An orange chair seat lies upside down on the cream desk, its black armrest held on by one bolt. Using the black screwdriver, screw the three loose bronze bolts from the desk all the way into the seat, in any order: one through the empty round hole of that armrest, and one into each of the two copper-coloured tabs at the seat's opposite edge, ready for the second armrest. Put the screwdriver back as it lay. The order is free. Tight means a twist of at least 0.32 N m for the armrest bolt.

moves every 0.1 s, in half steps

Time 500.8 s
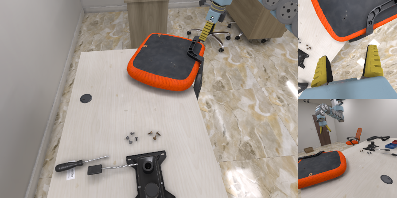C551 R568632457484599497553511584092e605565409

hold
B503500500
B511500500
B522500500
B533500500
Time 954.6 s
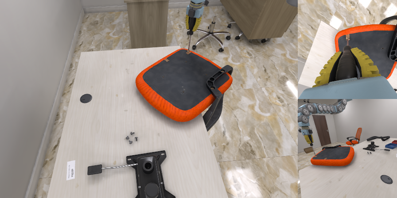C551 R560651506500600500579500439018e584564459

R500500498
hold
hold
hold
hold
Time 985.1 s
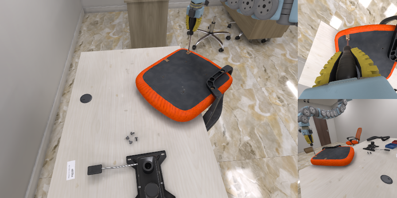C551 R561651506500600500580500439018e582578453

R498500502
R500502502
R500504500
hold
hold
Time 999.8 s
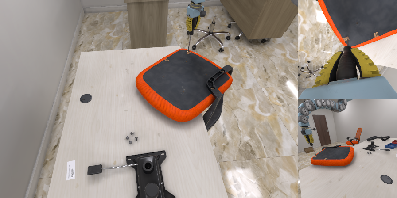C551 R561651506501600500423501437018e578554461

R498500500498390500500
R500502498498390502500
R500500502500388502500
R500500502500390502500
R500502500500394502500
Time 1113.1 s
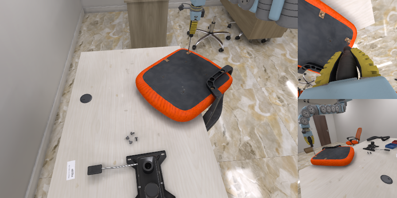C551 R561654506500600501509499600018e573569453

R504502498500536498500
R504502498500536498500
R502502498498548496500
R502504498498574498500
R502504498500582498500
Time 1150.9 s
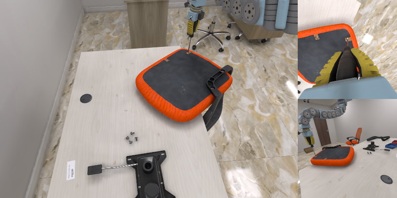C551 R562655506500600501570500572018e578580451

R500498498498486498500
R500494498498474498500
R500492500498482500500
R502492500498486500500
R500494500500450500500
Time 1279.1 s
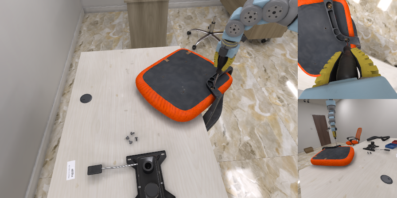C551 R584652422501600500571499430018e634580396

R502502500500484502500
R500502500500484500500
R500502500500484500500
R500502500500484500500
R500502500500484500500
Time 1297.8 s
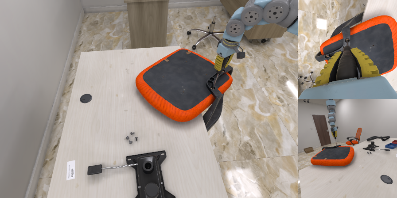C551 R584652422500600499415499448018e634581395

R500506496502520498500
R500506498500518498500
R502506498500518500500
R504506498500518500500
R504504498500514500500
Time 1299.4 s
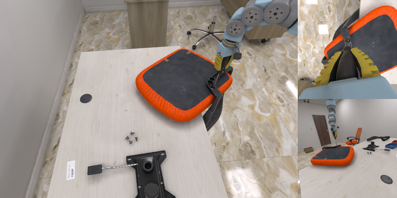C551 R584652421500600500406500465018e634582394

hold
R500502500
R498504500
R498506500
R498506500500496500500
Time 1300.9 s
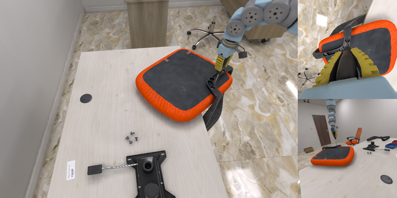C551 R584652422500600500423500436018e634582394

R502506498500482500500
R500504498500486498500
hold
R502502500
hold
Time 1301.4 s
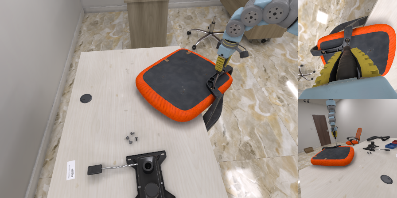C551 R584652421500600500429500430018e634581394

R502500500
hold
hold
R502498502
hold
hold
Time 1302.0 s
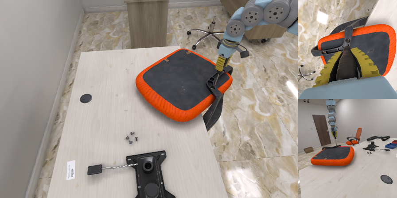C551 R584652421501600500429500430018e634581395

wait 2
R500500500
R498502500
R498504500
R498506500
R502506500500504502500
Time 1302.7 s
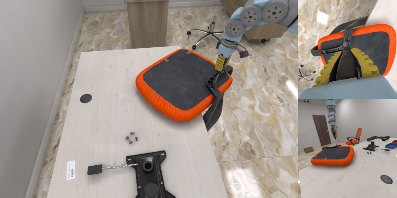C551 R584652422501600500429501430018e633580395

R502504500500512502500
R504506500500516502500
R500506500500518500500
R502504500500518500500
R502504500500518500500
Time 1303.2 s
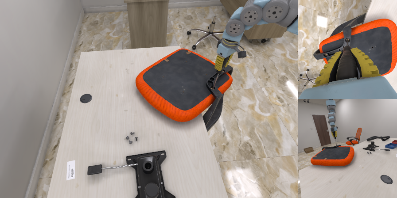C551 R584652422500600499421500439018e634581395

R502506498500518500500
R502506496502518500500
R502504496502518500500
R502506498500518500500
R500504500498518498500
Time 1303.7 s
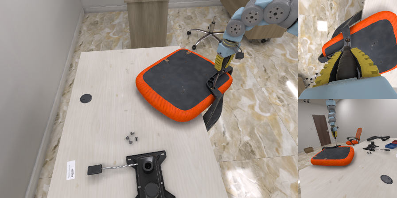C551 R584652422500600500411500455018e634582394

R502504498500520500500
R502504498500514500500
R502502498500506500500
hold
hold
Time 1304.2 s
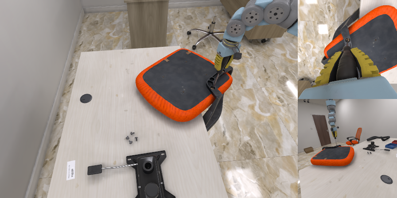C551 R584652422500600500406500465018e634582394

R500498500
R502498500
R502498500
hold
hold
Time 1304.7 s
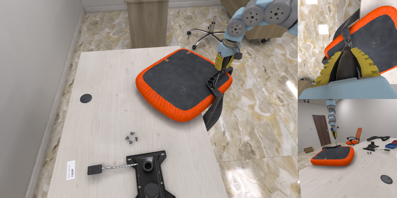C551 R585652421500600500406500465018e634582394

hold
R500498500
hold
hold
R498502500
R498504500
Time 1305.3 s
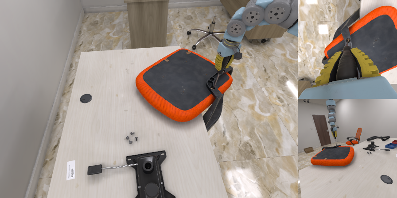C551 R585652421500600500406500465018e634582394

R498504500
R500506500500496500500
R500504498500488500500
R504504498500484502500
R504506498500482502500
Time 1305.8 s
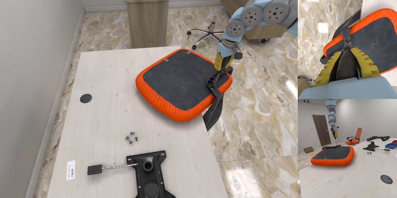C551 R584652421500600500409500458018e634582394

R502506500500482500500
R500506500500482498500
R502504498500482500500
R504504498500482500500
R502506498500480500500
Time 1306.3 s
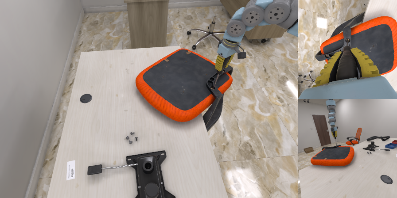C551 R584652421500600500418500443018e635583394

R500506498500480498500
R502504498500482500500
R502504498500482500500
R502504498500486500500
hold
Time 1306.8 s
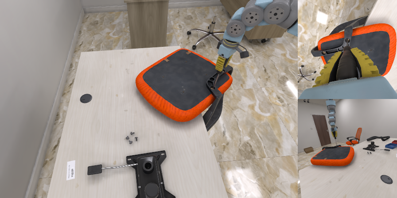C551 R584652421500600500428500430018e634582394

R504502500
R502502500
R500500500
R500498498
hold
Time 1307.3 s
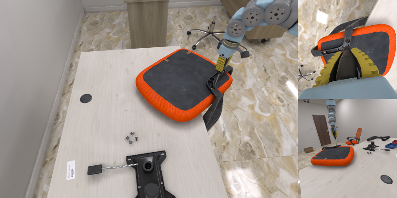C551 R585652421500600500429500430018e635583394

R500498498
hold
hold
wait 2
R500500500
R498502500
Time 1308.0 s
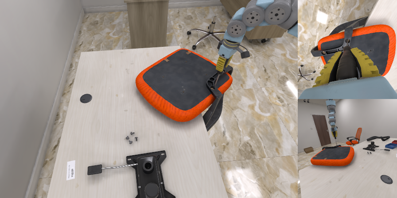C551 R585652421500600500429500430018e635583394

R498504500
R498506500
R500506500500504500500
R500504500500510500500
R506504499500516502500
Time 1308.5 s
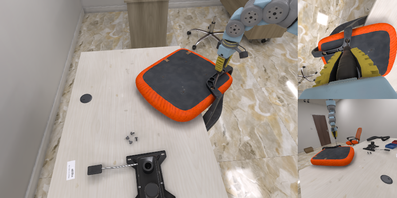C551 R584652421501600500425500434018e633581394

R506506499500518502500
R504506500500518500500
R500506500500518498500
R502504498500518500500
R502504498500518500500
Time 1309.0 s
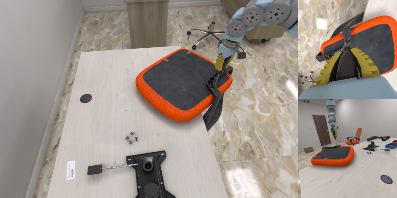C551 R585652421499600500415499448018e635583394

R500504498500518498500
R500504498500518498500
R502504498500520500500
R502506498500518500500
R502504498500514500500
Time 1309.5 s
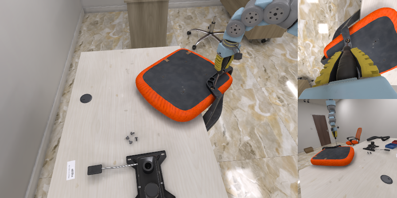C551 R584652421500600500407500463018e634582394

hold
hold
R502502500
R502500500
R500498500
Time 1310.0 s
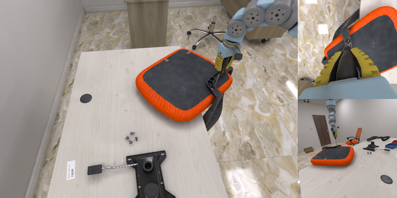C551 R585652421500600500406500465018e635583393

R498498500
R498498500
hold
R498498500
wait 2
R500500500
R500502500
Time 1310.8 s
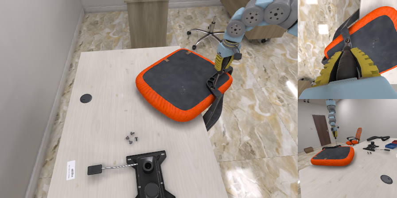C551 R584652421500600500406500465018e634582394

R498504500
R498506502
R502506502500496502500
R502504502500488502500
R502506498500484500500
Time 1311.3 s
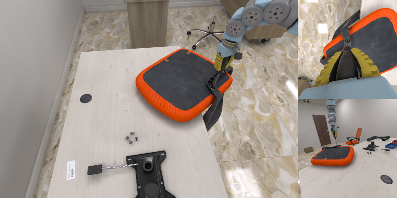C551 R584652421500600499409500459018e634582394

R504506498500482500500
R504506498500482500500
R504506498500482500500
R500506498500482498500
R504504500500480500500
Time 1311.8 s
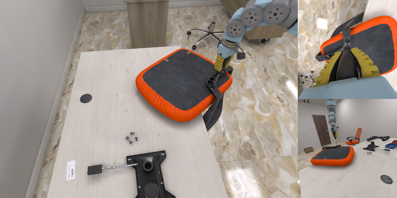C551 R584652421500600500416500446018e634582394

R504504498500480500500
R502506500500482500500
R500506498500482498500
R502504498500482500500
R502504498500486500500
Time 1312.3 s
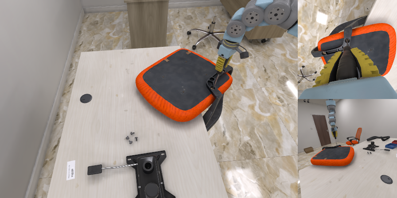C551 R584652421500600500428500431018e634583394

R500502500
hold
hold
R500500500
R500498500
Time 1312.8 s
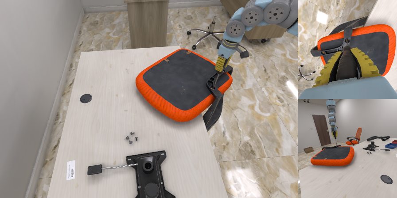C551 R584652421500600500429500430018e634582394

R498498500
hold
hold
R500500500
hold
hold
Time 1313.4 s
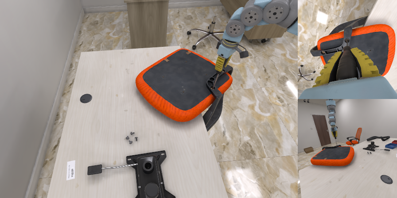C551 R584652421500600500429500430018e633581394

R500502500
hold
R498504500
hold
R502506502500504502500
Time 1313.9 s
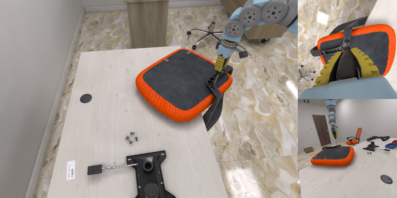C551 R583652421501600500428500430018e633580394

R502506502500510502500
R500504500500516500500
R500504498502518500500
R504504496502518502500
R502506500500518500500
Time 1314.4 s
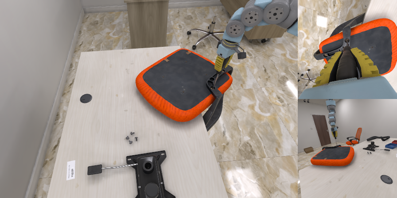C551 R584652421500600500419500442018e634582394

R502506502498518500500
R502504500500520500500
R502504500500520500500
R502506498500518500500
R502504498500518500500
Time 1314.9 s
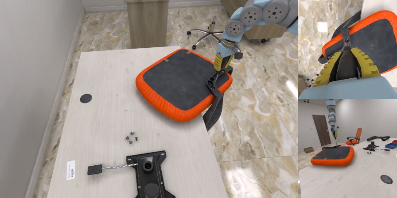C551 R584652421500600500410500457018e633581394

R502506498500518500500
R498504498500514498500
R502504498500506500500
hold
R502502502
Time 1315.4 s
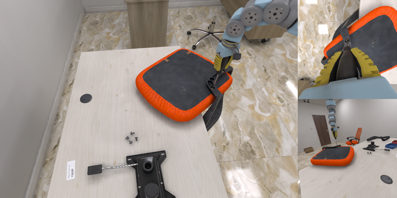C551 R584652421500600500406500465018e633581394

R502500500
R502498500
R500498502
hold
hold
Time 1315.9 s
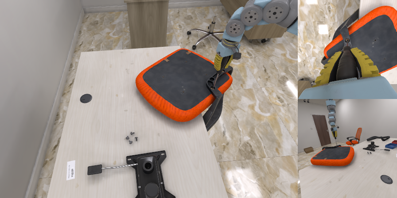C551 R584652421500600500406500465018e633581394

hold
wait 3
R498502500
R498504500
R498506502
R502506502500496502500
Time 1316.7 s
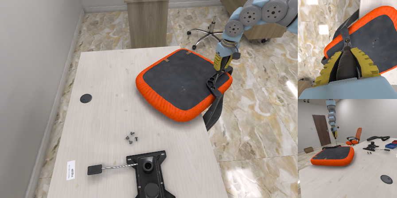C551 R583652421501600499407500465018e632580394

R502504502500488502500
R500504498502484500500
R500504498502482500500
R502504500500482502500
R500504500500482500500
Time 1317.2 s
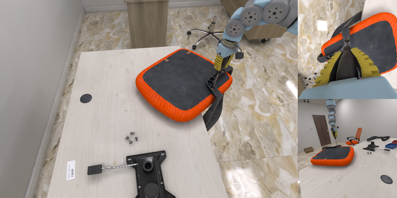C551 R584652421500600499413500450018e633581394

R500504500500482500500
R500504500500482500500
R502506500500482500500
R502504500500480500500
R502504500500480500500
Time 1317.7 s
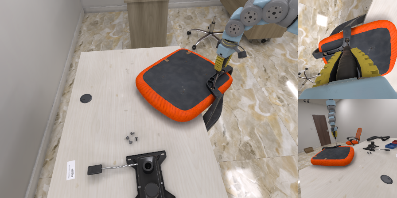C551 R583652422500600500424500436018e633581395

R500504500500482500500
R502504498500486500500
hold
R500502500
hold
